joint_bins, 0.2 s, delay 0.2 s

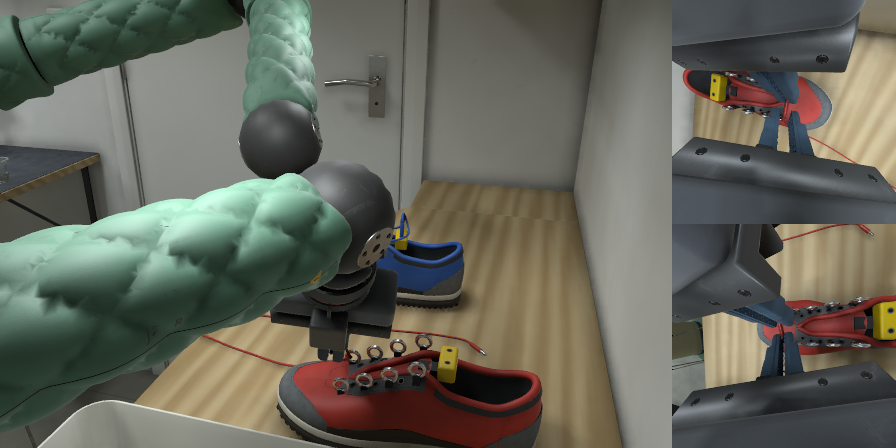R joints 93 44 -95 101 112 -69 -39, 774 -102 113, -11 44 -89, 99 4 -10, 4. L joints 109 25 -113 107 -96 53 -14, 772 -68 118, 31 -26 -92, -93 10 -34, 14. Torso joints 548. Base. Camera 862 -610 467, -15 91 -38, 99 15 -1

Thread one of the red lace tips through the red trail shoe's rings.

128 128 128 128 128 128 128 1 128 128 128 128 128 128 128 10 128 128 128 128
